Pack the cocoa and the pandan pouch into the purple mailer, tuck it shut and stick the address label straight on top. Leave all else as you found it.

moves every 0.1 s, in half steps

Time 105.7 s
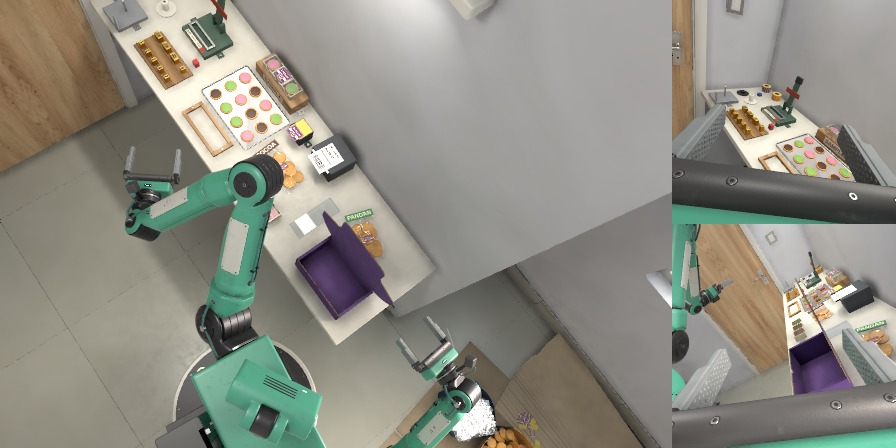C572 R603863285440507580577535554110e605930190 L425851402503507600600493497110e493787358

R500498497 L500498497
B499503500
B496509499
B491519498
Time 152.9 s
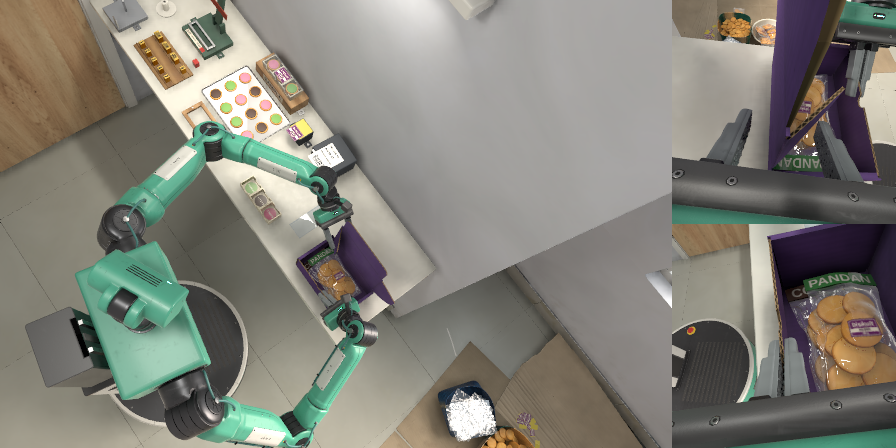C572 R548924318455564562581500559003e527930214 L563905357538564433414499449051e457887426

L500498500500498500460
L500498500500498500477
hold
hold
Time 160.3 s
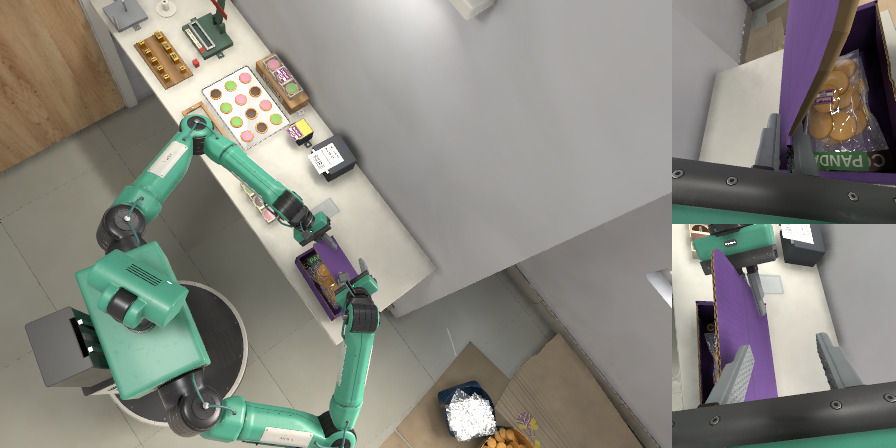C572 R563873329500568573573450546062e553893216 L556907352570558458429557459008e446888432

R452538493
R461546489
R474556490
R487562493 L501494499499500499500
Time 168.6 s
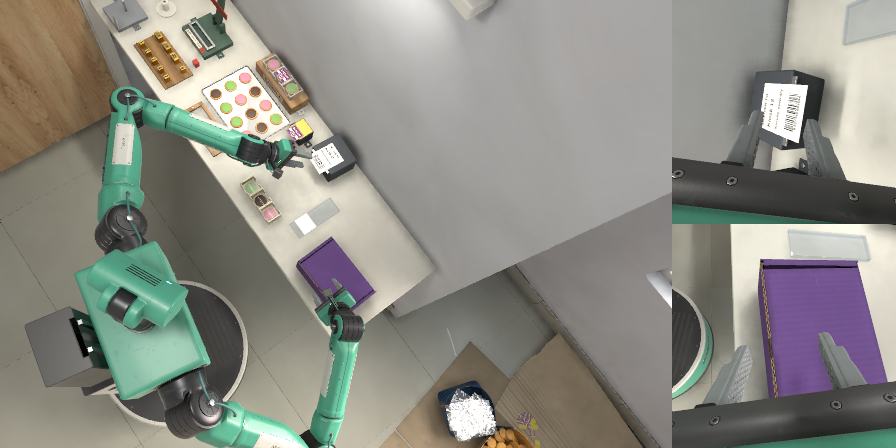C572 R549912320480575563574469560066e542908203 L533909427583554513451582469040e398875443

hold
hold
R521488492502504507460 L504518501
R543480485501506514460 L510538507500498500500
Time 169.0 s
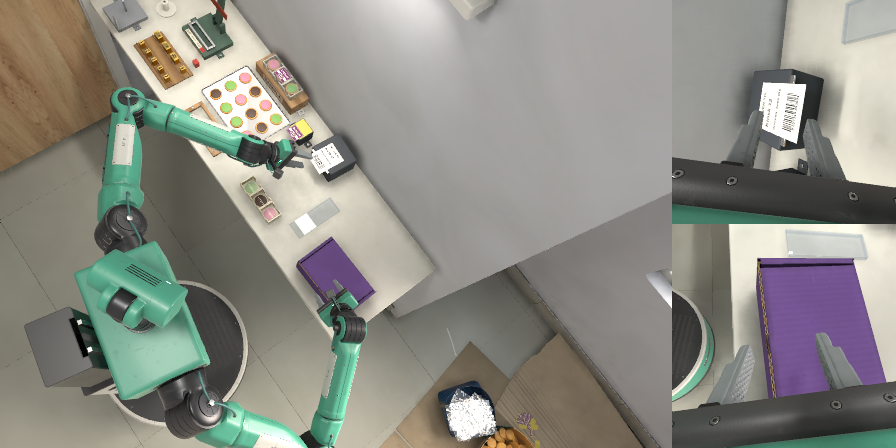C572 R552911319479574564576471559050e542908202 L534911427583554513451582469040e398875443

R566472479499508518460 L517548508500496500500
R575468477499510521461 L520546508
R580464476501510523500 L522534509
R581462474500510524500 L524520509500498500500
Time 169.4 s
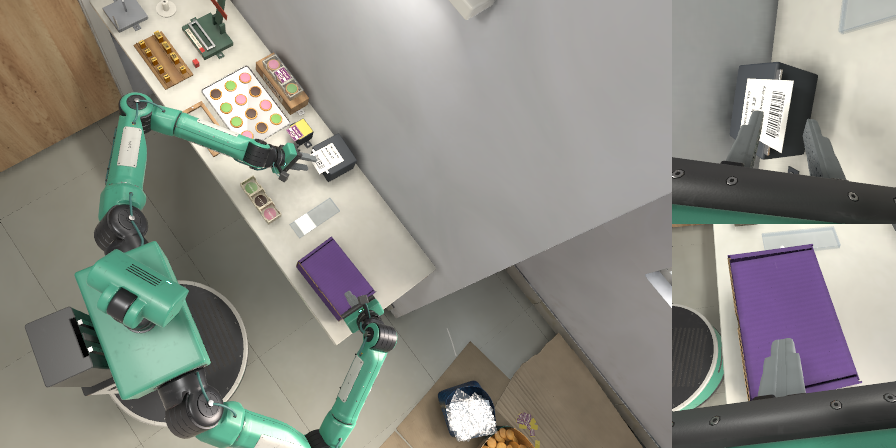C572 R566905315472571565582483554000e544904203 L538920429583554514452582469040e402881442

R578464474500510524500 L527506509
R578464474501510523500 L529502507500500500460
R568468479501510520500 L519500506
R552476482501508514500 L504494501
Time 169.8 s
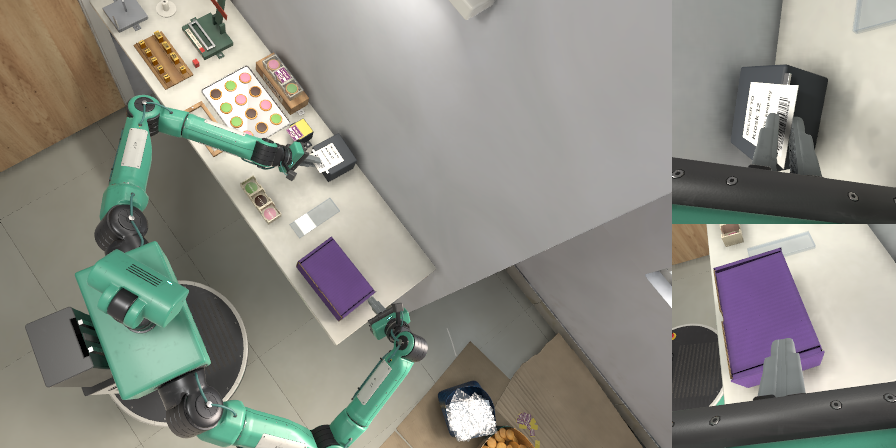C572 R583897310465565567588498548000e548899206 L544921431583554514452582468005e407883442

R528486490499504507500 L494478497
L488470495
R497496500500500500500 L490440496
L491422495e498464509
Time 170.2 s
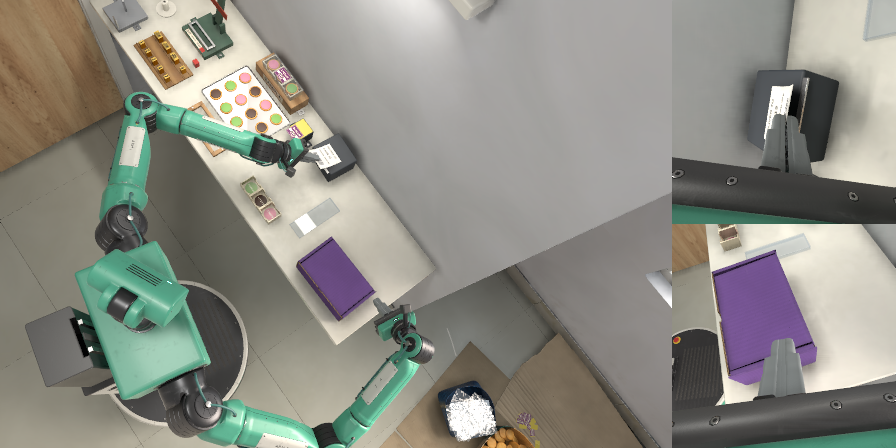C572 R586896309464564568588500547000e549897207 L542912431583554514452582468000e406880442

L491416492
L491420492
R499500499 L493432493
L494448497
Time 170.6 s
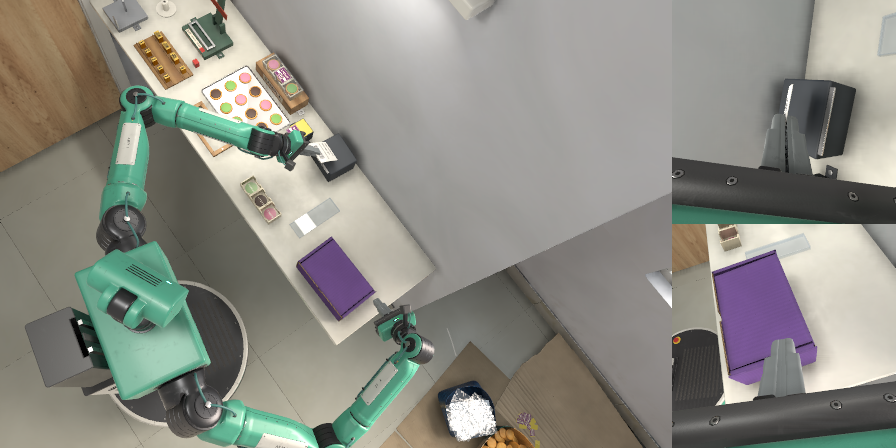C572 R586896309464564568588500547000e549897207 L541896429583554514452582468000e406873444

L497470497
L497488497
hold
hold
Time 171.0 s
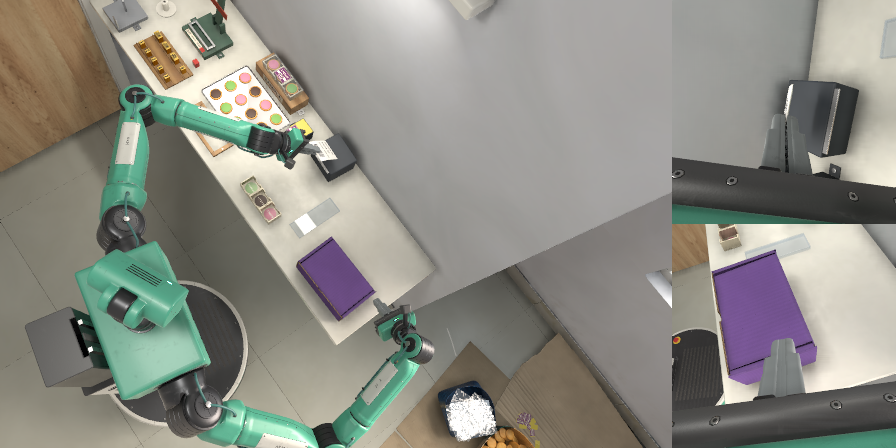C572 R586897309464564568588500547000e549897207 L541894429583554514452582468000e406872444

L504490469493504502500
L509482437485508508500
L515474410478510512500
L517470396474512514500
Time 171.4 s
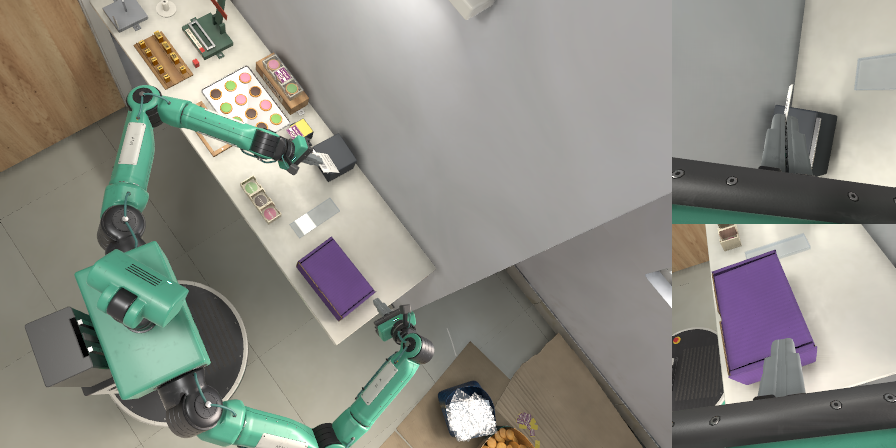C572 R586896309464564568588500547000e549897207 L543891418581559505447576462000e411872444

L517468390471514514500e566492496
L515466389471514514500
L515470392476512514500
L515472392484510512500
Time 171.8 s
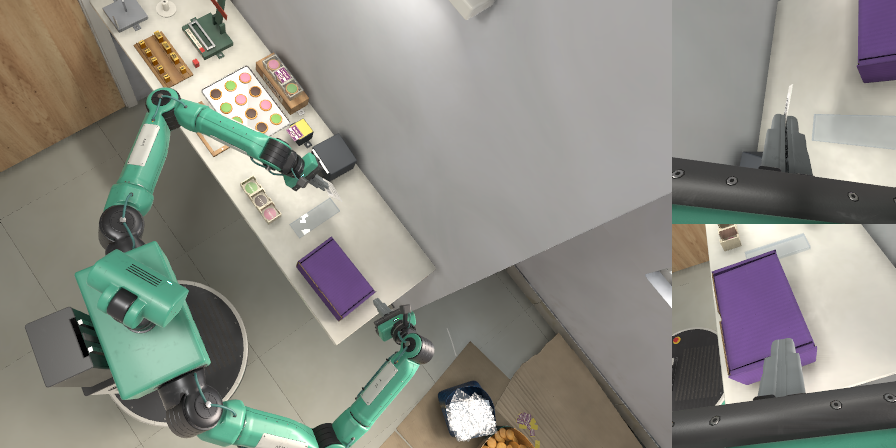C572 R586896309464564568588500547000e549897207 L547884392573567484435560454000e425871442

L514474393491506510500
L513476395498504509500
L511480396507500507500
L510484398516496506500e602472463
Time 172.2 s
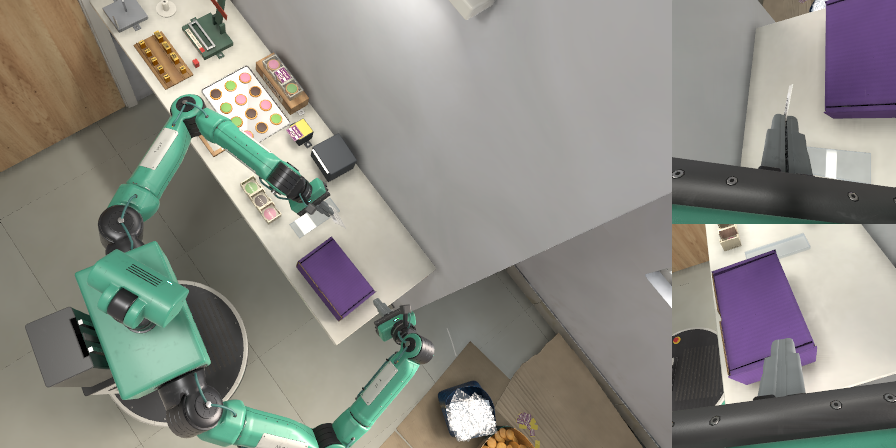C572 R586897309464564568588500547000e549897207 L550880370568571483430556455000e443869437

L510490398520494505500
L510496398524492503500
L513506403523490499500
L516518403520488496500
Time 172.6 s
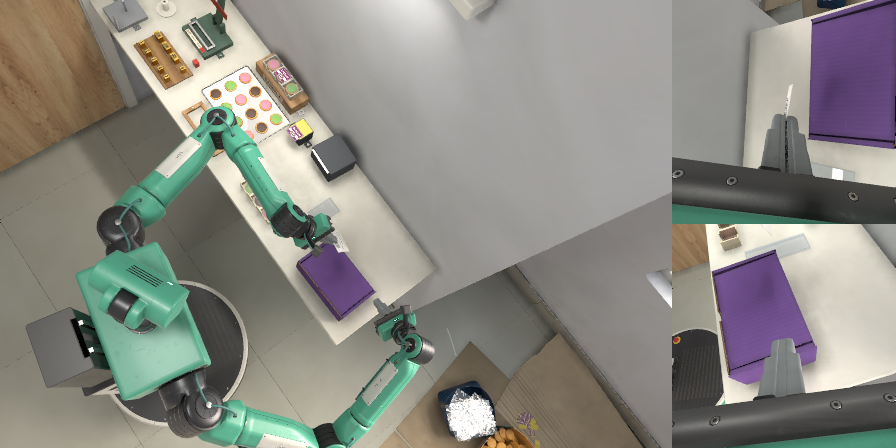C572 R586896309464564568588500547000e549898207 L553880349568574499432562460000e465863426

L518536410514484491500
L519550417509482487500
L517552431507484487500
L514540450504488490500
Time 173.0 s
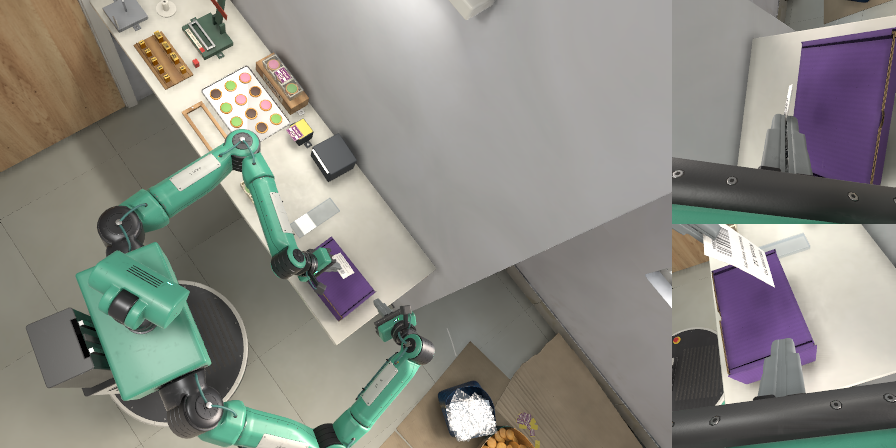C572 R586897309464564568588500547000e549898207 L557890334572569512441569458000e482866411

L506522473501494493500
hold
hold
hold
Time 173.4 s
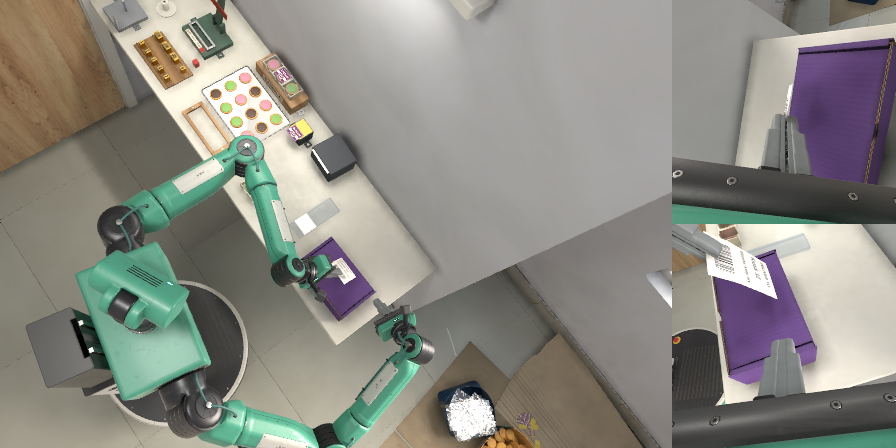C572 R586896309464564568588500547000e549898207 L558893330574566514444571457000e484868407

hold
hold
R496498502 L496498502
hold
L497498503
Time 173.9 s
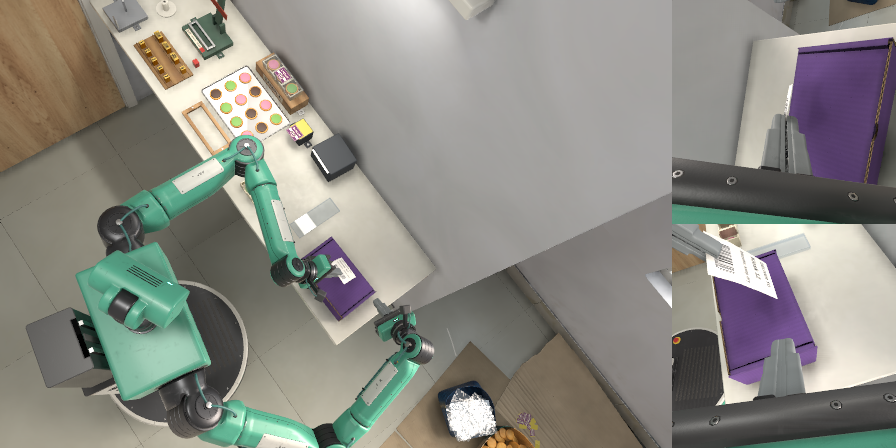C572 R586897309464564568588500547000e549898207 L558893330574566514444571457000e484868408

hold
hold
hold
L502520504500498500500
L506542508500496500500
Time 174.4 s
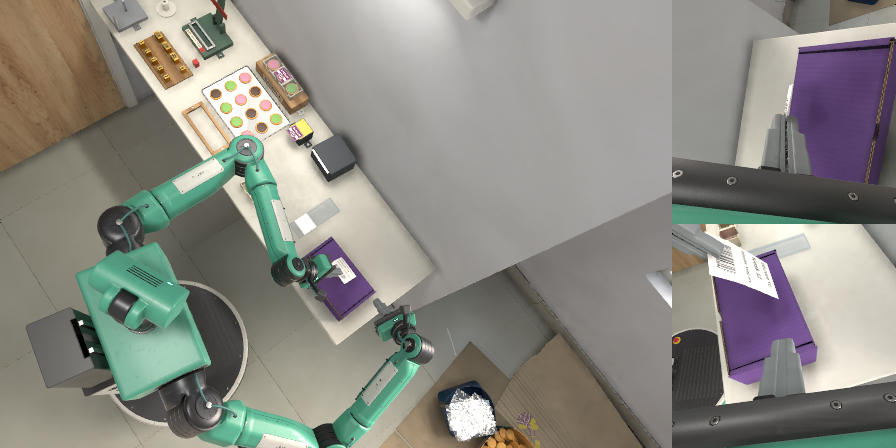C572 R585897309464564568588500547000e549898207 L559894331573566514444571456000e484869408

L506552508
R495500506 L499550504
R481510526500496500500 L488544495
R464522551500490500500 L480538487
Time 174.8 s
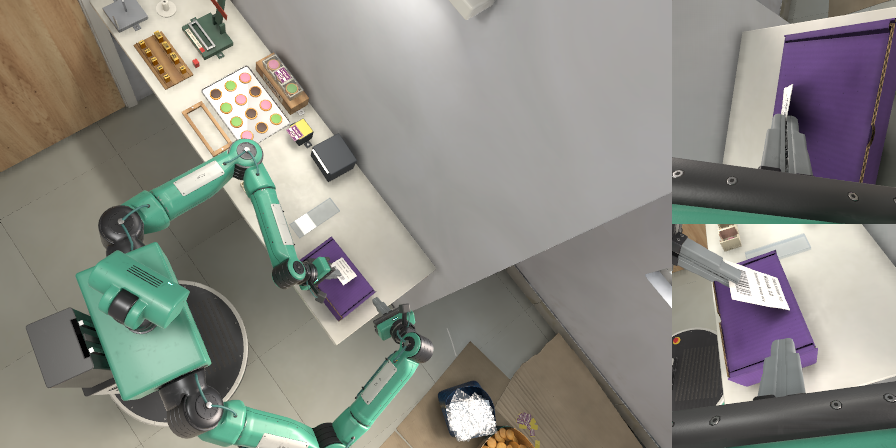C572 R585897310464564568588500547000e549899208 L559904332573567515445571456000e483875408

R451534574500484500500 L478536485500498500500
R444540584500482500500 L481536488
R443544586500482500500 L485536489
R448544577500484500500 L488532492
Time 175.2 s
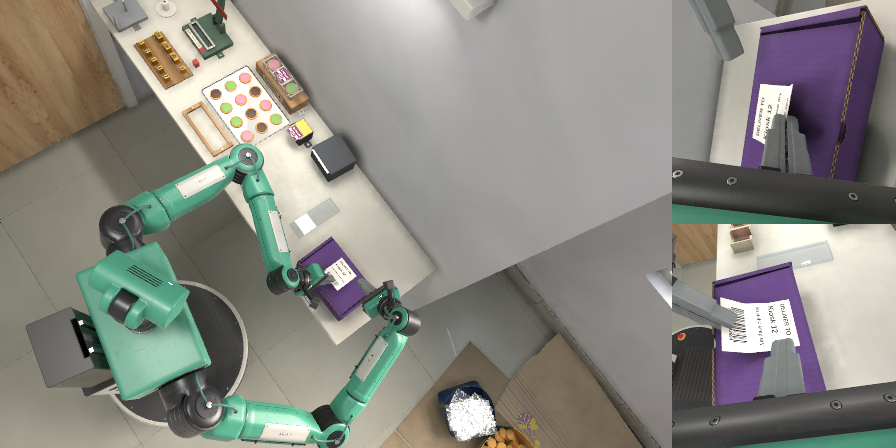C572 R574906328455564562581500558000e550903221 L556913328573566516445571456000e483880406

R461550554500490500500 L491518495
R477552531500496497500
R491532510
R496512502500500500500
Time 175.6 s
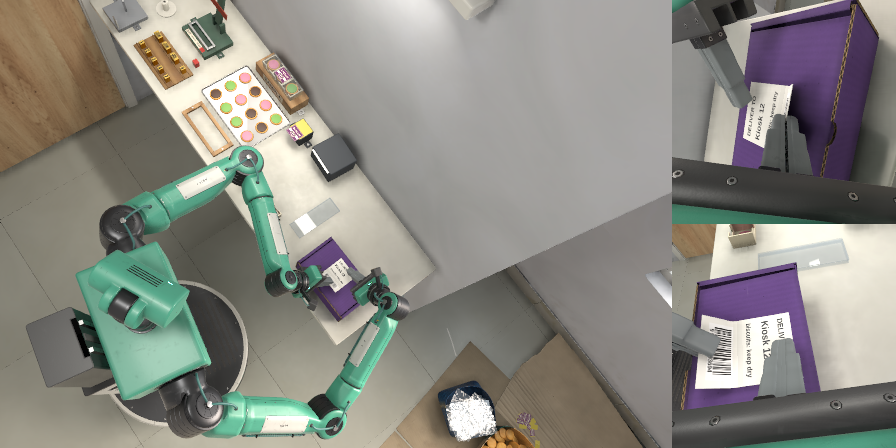C572 R569916336452564560578500562000e548907227 L555916328573566516445571456000e483881405

hold
hold
hold
R499500501
R499504501
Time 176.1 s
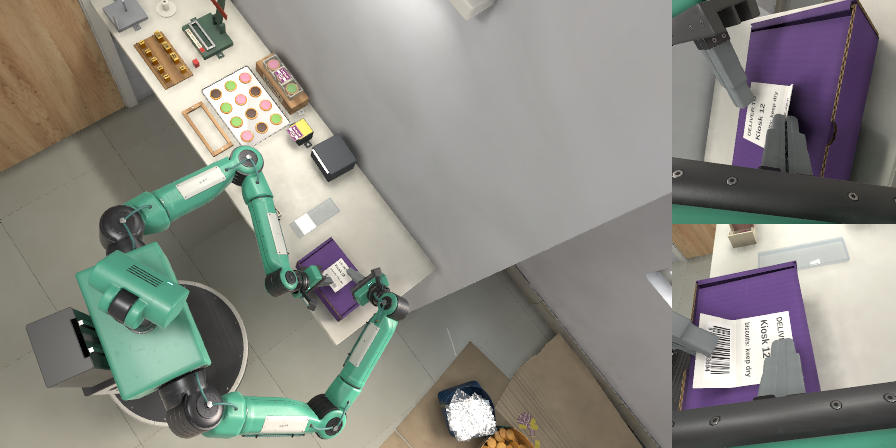C572 R569916336452564560578500562000e548907227 L555916328573567516445571456000e483881405

R499508501
R496510504
R484510518
R470510530 L497500500
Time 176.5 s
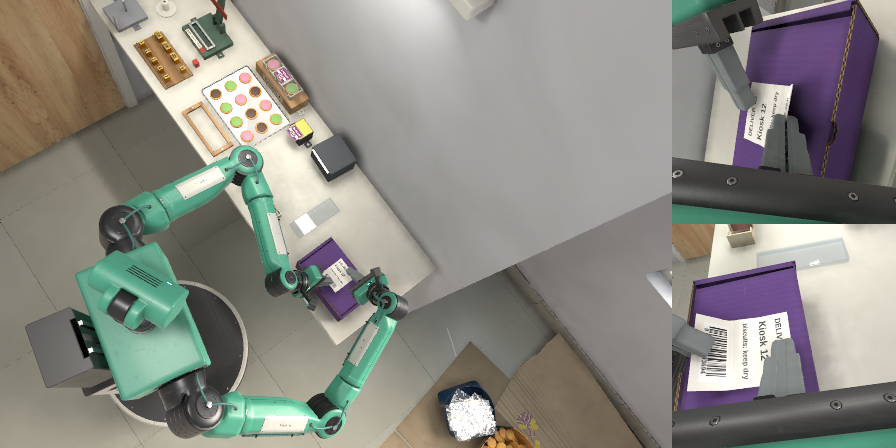C572 R568917337452564560578500562000e548908227 L555916328573566516445571456000e483881405

R460508529
R461508513
R473508503
hold
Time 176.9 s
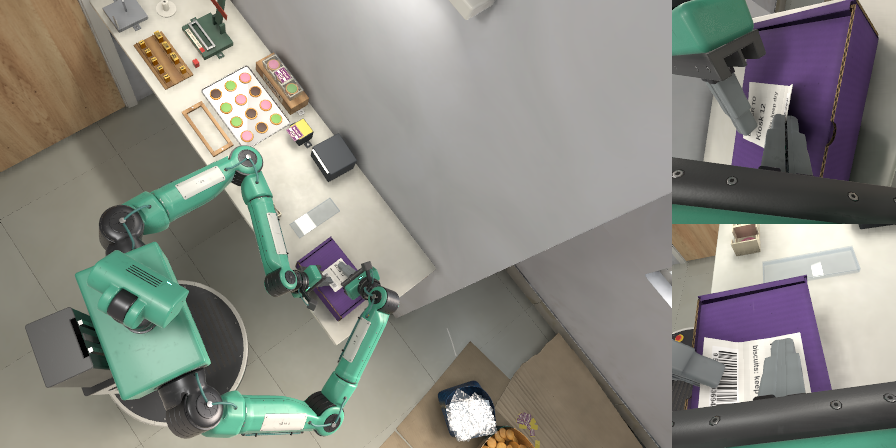C572 R561917341452564560578500562000e547909228 L555916328573566516446571455000e483882405

hold
R497508500
L499498499500502500512
L499496499
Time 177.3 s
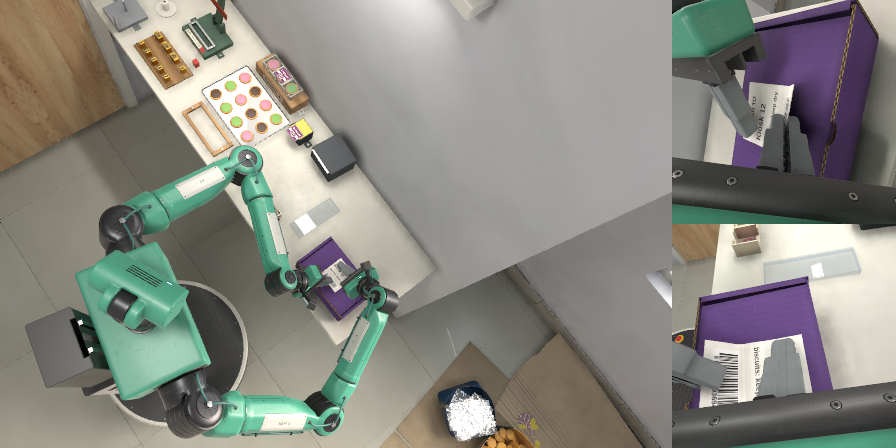C572 R561917341452563561578500562000e547909228 L555916328573566516445571455013e483882406

L496492499
L479490494
L460488490
L450484492
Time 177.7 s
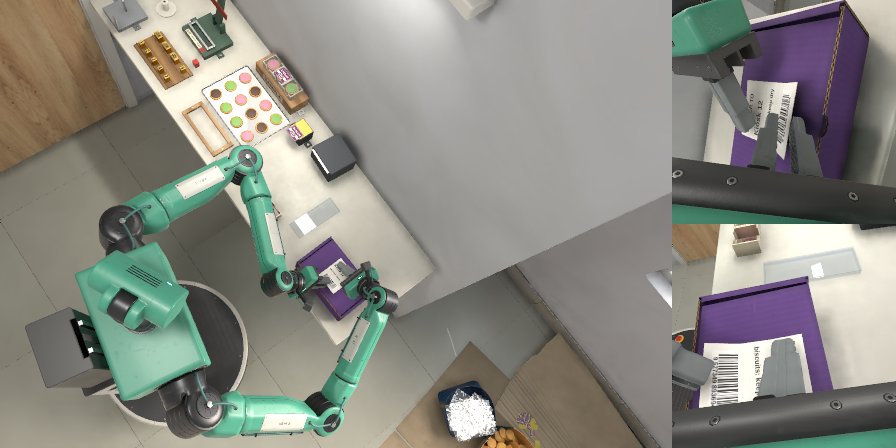C572 R561917341452563561578500562000e547909228 L551914327573566515445571456012e483881406

L443476499
L435464511e485478525
R497510500 L427454520e486444533
L432454521e486442533
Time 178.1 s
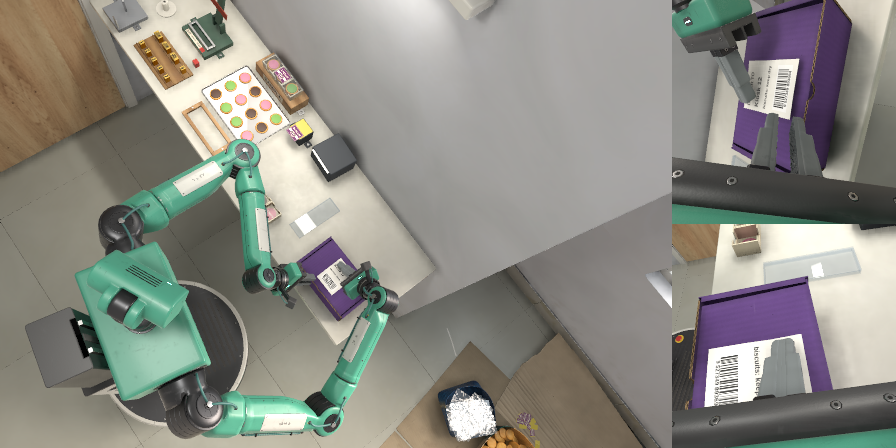C572 R561917341452563561578500562000e547909228 L537907328573566515445571456012e480876410

L446464518e487464523
L471480511
L490492505
hold
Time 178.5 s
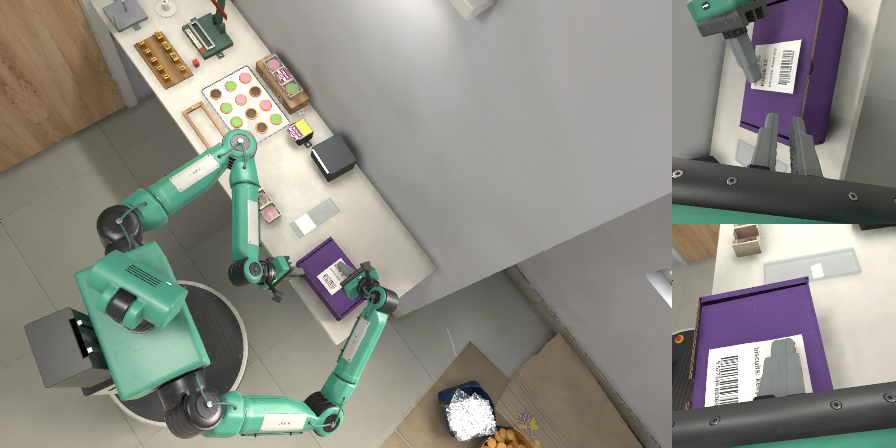C572 R561917341452563561578500562000e547909228 L530903331573566515445571455012e479871413

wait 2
R497508500
R488508492
R469508477
R455508464497498497500
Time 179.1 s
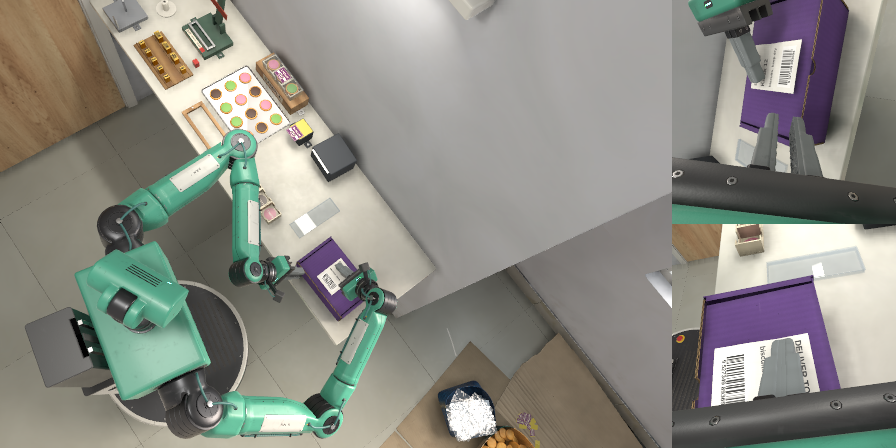C572 R559917339452563561578500562000e546910226 L530903331573567515445571455012e479871413

R447508460
R449508455
R460506452
R484504453
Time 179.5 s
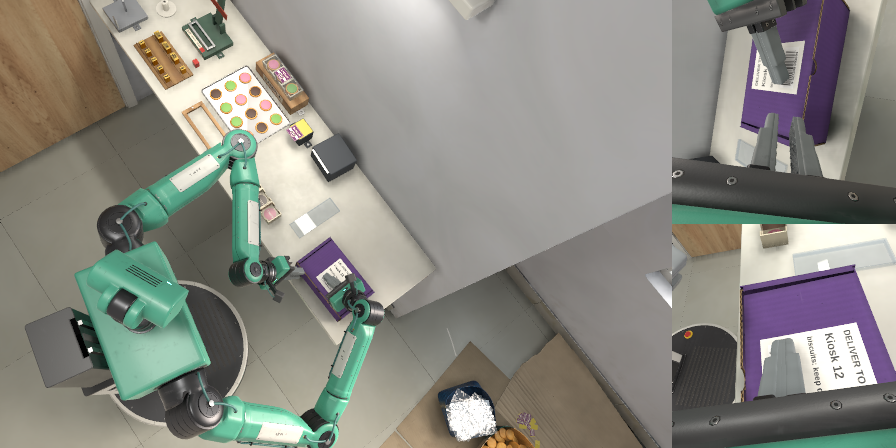C572 R550918330452564560578499563000e543912215 L530903331573566515445571455012e479871413

R515504457
R539502479
R549502512
R551502536
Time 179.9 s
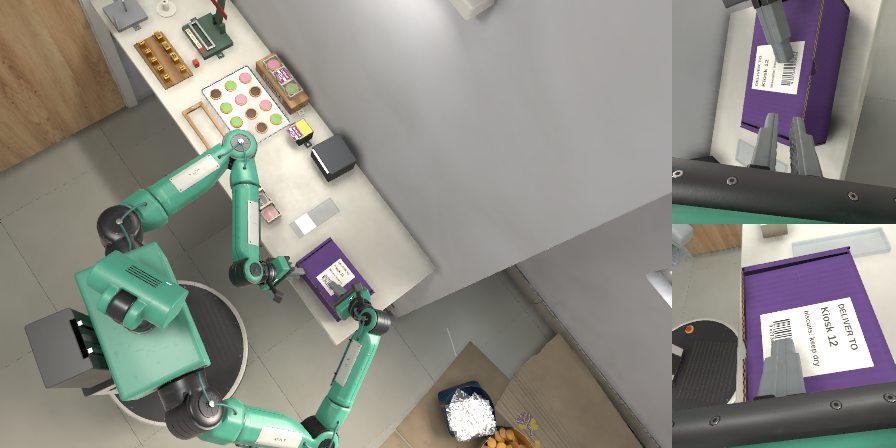C572 R556918326452564560578499563000e544910213 L530903330573566515445571456012e479871413

R549504545
R546504542497500500500
R544506538
R535506530
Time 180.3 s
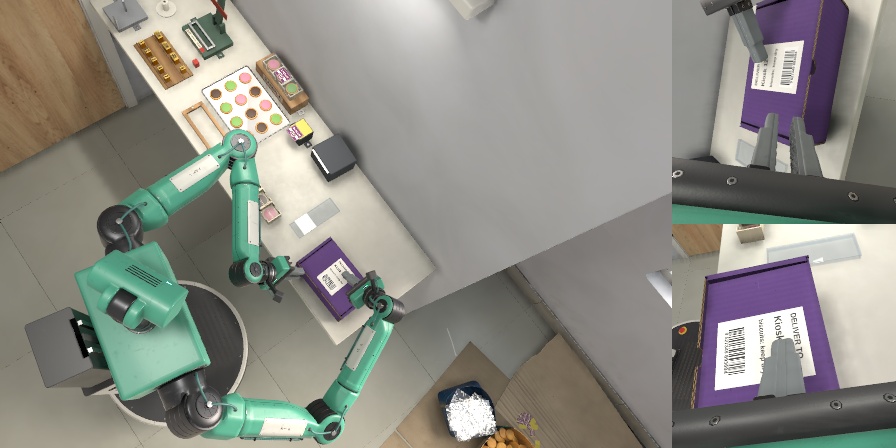C572 R566917334451564559577500563000e548907225 L530903330573566515445571455012e479871413

hold
hold
hold
R497508500
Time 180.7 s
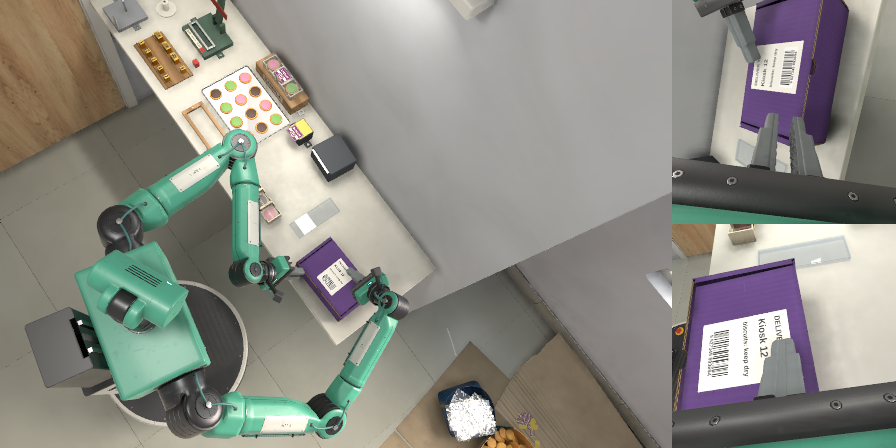C572 R569917336452564559578500563000e548906227 L530903330573566515445571456012e479871413

R499492499
R498464496
R503440476499506499540 L493490499500500500540e501486501
R512436443501512499540 L481474497500500500540e506460500
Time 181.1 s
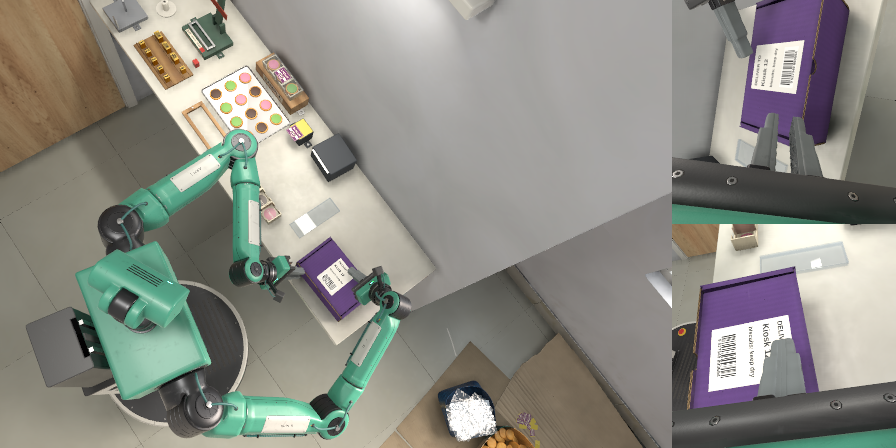C572 R569911334453565559579501562007e550903225 L530902331573567515445571455017e479870413

R519444414501518499540 L476464494500500500540e506446503
R523454404500518500540 L477462492501500499540e506448503
R524458403500520500540 L481472497500500500540e503462497
R523460404500520500540 L492486500500500500535e500480497
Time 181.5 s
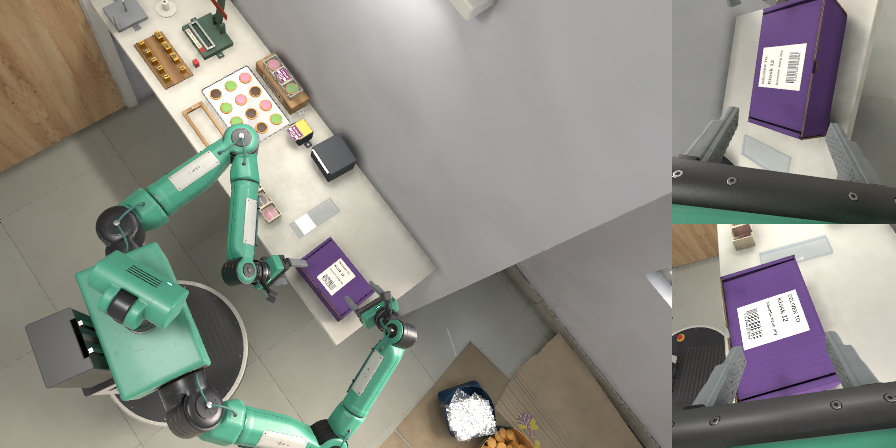C572 R574901315462565566586500551088e548900207 L526895329573566515445571455094e480860413

R520462413500518500522
R517468426499514501500
R512478449499510501500
R505488477
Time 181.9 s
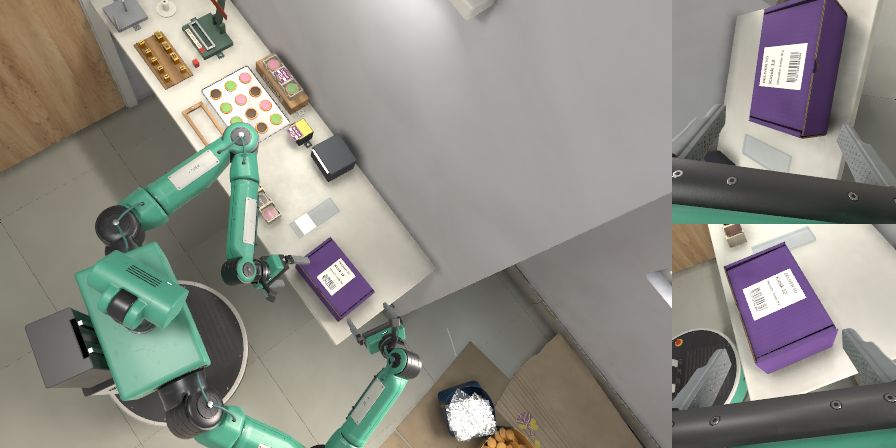C572 R578894299469565569591500541110e544896193 L526895329573566515445571456110e480859413

R498496496
hold
hold
hold
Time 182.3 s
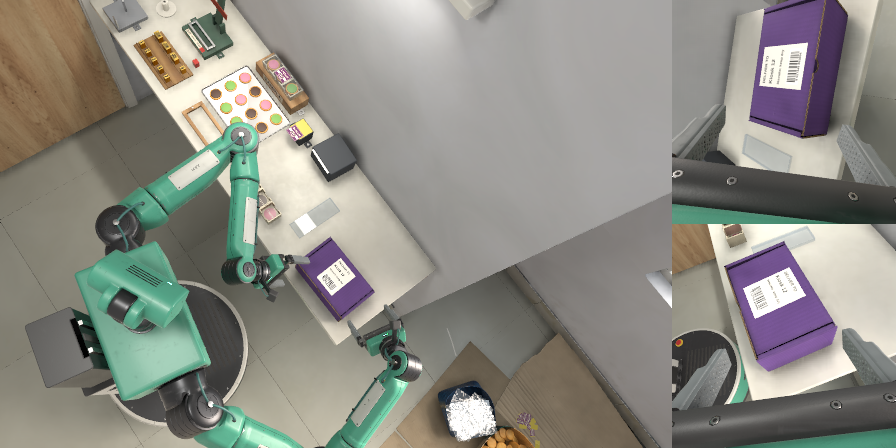C572 R578894298469565569591500541110e544896192 L526895330573566515445571456110e480859413

hold
hold
hold
hold
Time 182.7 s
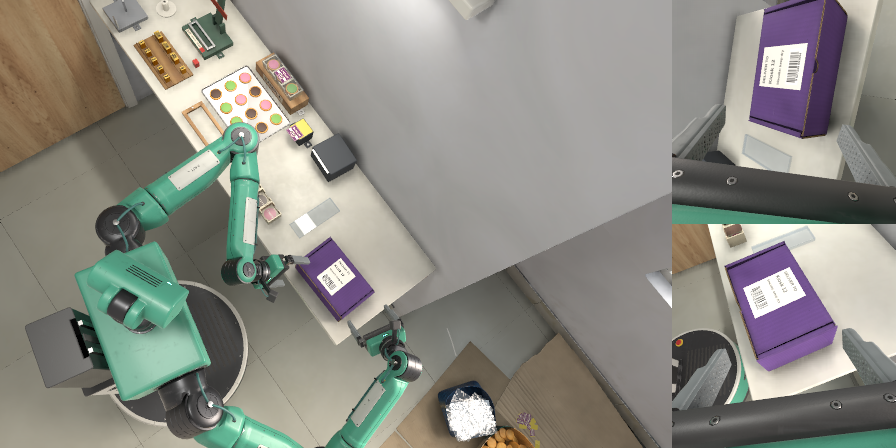C572 R578894298469565569591500541110e544896192 L526895330573566515445571456110e480859413

hold
hold
hold
hold
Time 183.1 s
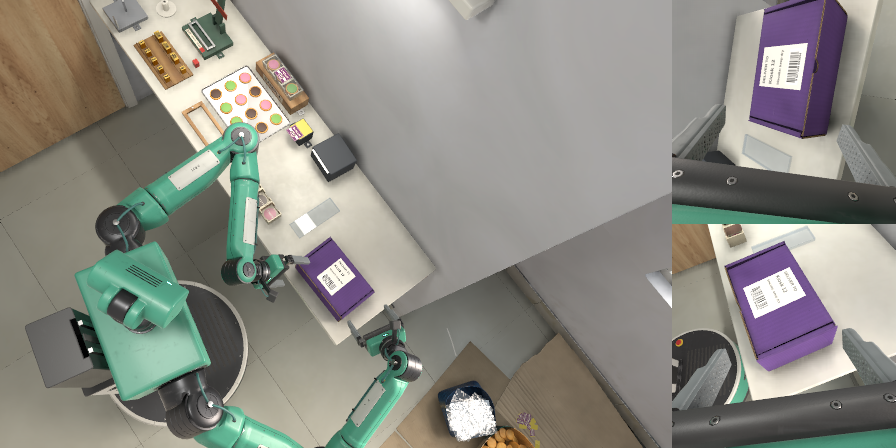C572 R578894298469565569591500541110e544896192 L526895330573566515445571456110e480859413

done
